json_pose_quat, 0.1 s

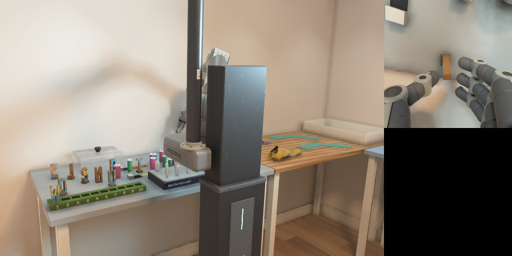R 686 -252 82, 11 12 -99, -24 97 9, 30, tips 0 -28 176, 30 26 178, 0 26 178, -30 26 178. Base. Camera -1005 748 555, 83 -52 -21, -52 -85 2
{"arm": {"position": [0.686, -0.252, 0.082], "rotation": [0.062, -0.120, 0.989, 0.051], "gripper": 0.030, "thumb": [0.000, -0.028, 0.176], "index": [0.030, 0.026, 0.178], "middle": [0.000, 0.026, 0.178], "ring": [-0.030, 0.026, 0.178]}, "base": [0.000, 0.000, 0.000]}

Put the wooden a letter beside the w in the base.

{"arm": {"position": [0.686, -0.252, 0.077], "index": [0.030, 0.025, 0.178], "middle": [0.000, 0.026, 0.179], "ring": [-0.030, 0.025, 0.178]}}
